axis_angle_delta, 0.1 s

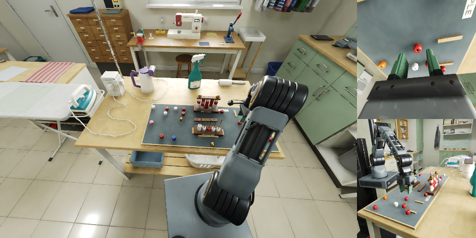R 445 -307 82, 0 1 -100, 97 -23 0, 44. Base. Camera 16 154 672, 63 -10 -77, -16 -99 0

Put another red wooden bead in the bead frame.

position: 0.0 -0.6 -2.2; rotation: -0.89 -0.44 -0.06 0.4
base: 0.0 0.0 0.0
